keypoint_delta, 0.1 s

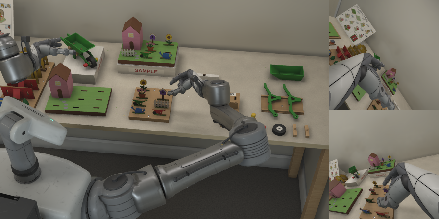R 16 1212 1397, -81 56 16, 18 -4 98, 24, tips 14 21 134, 16 76 136, 7 47 80, -10 44 71. L -341 983 1342, 83 21 51, 55 -30 -78, 104, tips 9 10 133, 25 -112 135, 6 -113 135, -11 -113 131. Base. Camera 1358, -1 69 72, 100 1 0

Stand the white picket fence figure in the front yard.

R483517518503500511499501490t501508500i500490500m500500501r500500500 L500500500500500500500500500
